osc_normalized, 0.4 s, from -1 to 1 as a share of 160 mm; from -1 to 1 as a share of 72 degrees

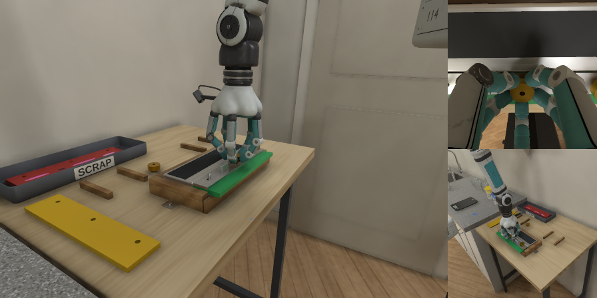R 446 -141 63, 0 1 -100, -96 -27 0, 23, tips 0 -19 144, 19 -7 146, 12 15 146, -12 16 145, -19 -5 145. Base. Camera 367 396 258, 18 -93 -32, -98 -20 3

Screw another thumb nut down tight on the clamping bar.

[-0.001, 0.002, -0.004, 0.000, 0.000, -0.295, 0.68, 0.000, -0.038, 0.013, 0.076, -0.033, 0.035, 0.045, 0.053, 0.023, -0.045, 0.045, 0.020, -0.069, -0.012, 0.032, 0.000, 0.000, 0.000]
